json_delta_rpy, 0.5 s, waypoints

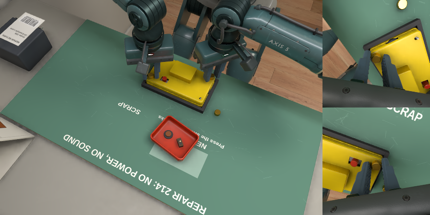R 406 -77 61, 0 0 -100, 56 -83 0, 21. L 333 71 61, 0 0 -100, 76 -65 0, 21. Base. Camera 756 134 617, -43 -22 -88, -46 89 0

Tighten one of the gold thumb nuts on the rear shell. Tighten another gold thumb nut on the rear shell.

{"right": {"position": {"x": 0.4, "y": -0.5, "z": 0.1}, "rotation": {"roll": 0.0, "pitch": 0.0, "yaw": -36.9}, "grip": 0.00}, "left": {"position": {"x": 0.0, "y": -0.4, "z": 0.1}, "rotation": {"roll": 0.0, "pitch": 0.0, "yaw": -37.2}, "grip": 0.00}, "base": {"forward": -0.6, "left": -0.2, "turn_left": 0.0}}
